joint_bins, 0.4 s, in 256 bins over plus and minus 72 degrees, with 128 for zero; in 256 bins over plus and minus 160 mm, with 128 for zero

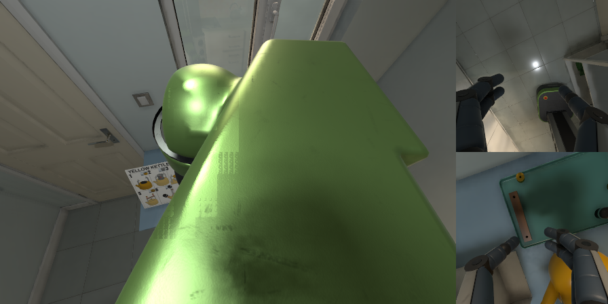R joints 83 1 88 41 -78 80, 205 -654 144, 2 -25 -97, -99 -11 1, 40, tips 0 -29 145, 12 28 147, -12 28 146. L joints 13 27 65 39 -101 69, 624 266 208, 10 -2 -99, -18 -98 0, 88, tips 0 53 146, 12 -53 147, -12 -53 147. Torso joints 817. Base. Head -85 57. Camera 40 -71 1030, 5 -55 -83, -100 -9 0

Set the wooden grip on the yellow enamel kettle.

124 142 98 131 133 109 81 128 128 128 128 128 128 128 128 128 128 128 128 128 128 128 155 128 126 128 128 132 128 128 132 128 128 128 128 128 128 128
